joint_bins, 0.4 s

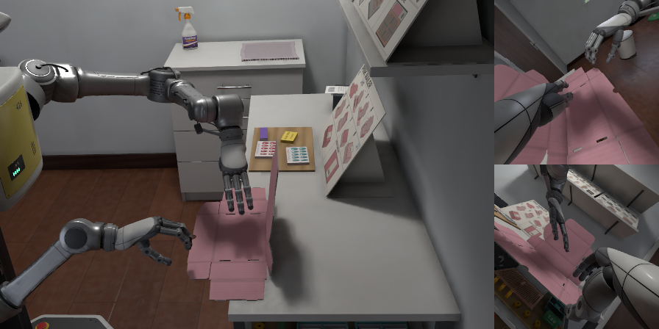R joints -9 10 -32 132 -28 -47 24, 520 -129 847, 67 7 -74, 72 19 67, 55, tips 13 15 134, 24 86 136, 6 87 135, -11 87 131. L joints 62 47 -56 104 85 -61 -17, 644 71 879, 4 1 -100, -18 98 0, 39, tips 31 -105 101, 29 -155 104, 5 -166 110, -20 -156 106. Torso joints 653. Base. Camera 786 -1175 1659, -7 87 -48, 100 5 -5

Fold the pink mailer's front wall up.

116 101 130 91 58 174 183 135 128 128 128 128 128 128 128 128 128 128 128 128 128 128 128 128 128 128 128 96 128 128 128 128 128 128 128 128 128 128 128 128 128 128 128 128
